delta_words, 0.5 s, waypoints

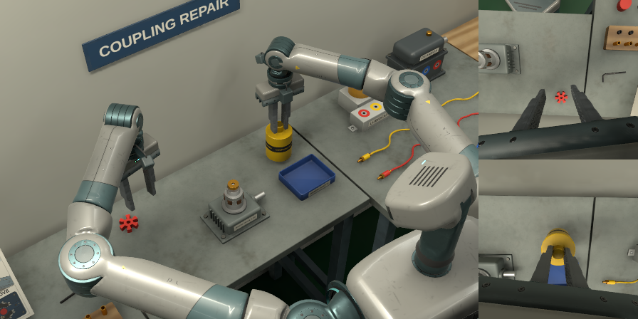R 78 1267 1333, 0 100 0, 89 0 46, 25. L -279 1195 1013, 0 100 0, -70 0 -71, 56. Base. Camera 1394, -2 72 69, 100 3 0

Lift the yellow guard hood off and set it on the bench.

R down 17 near 1 tipaway 0 close 25 L right 81 down 3 away 30 cw 28 B500500500
